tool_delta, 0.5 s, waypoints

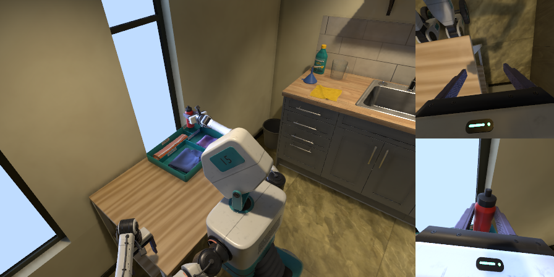R -203 956 1518, -52 26 81, 84 1 54, 54. L -356 1081 533, 1 100 0, -66 0 -75, 110. Base. Camera 1132, -4 62 79, 100 7 0

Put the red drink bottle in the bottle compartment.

R497505503499500500494 L500500500500500500500 B500500500
